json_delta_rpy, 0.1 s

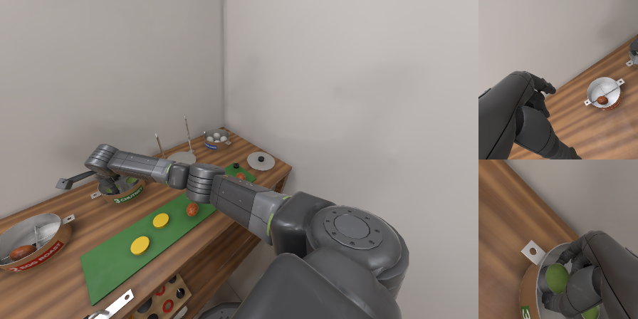R 695 -21 31, 0 0 -100, 99 17 0, 25, tips 15 19 124, 15 73 125, 7 45 66, -10 42 59, -21 41 54. L 455 252 433, 0 -1 -100, -100 0 0, 70, tips 15 12 123, 15 -103 124, 6 -44 75, -10 -40 69, -21 -38 61. Base. Head -46 38. Camera 86 -60 543, 51 -57 -65, -72 -70 5

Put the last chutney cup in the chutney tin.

{"right": {"thumb": {"thumb_x": 0.0, "thumb_y": -3.1, "thumb_z": 0.1}, "index": {"index_x": 0.1, "index_y": 3.2, "index_z": 0.2}}, "left": {"grip": 0.55, "thumb": {"thumb_x": 0.0, "thumb_y": -4.3, "thumb_z": 0.1}, "index": {"index_x": 0.0, "index_y": 4.8, "index_z": 0.6}}}
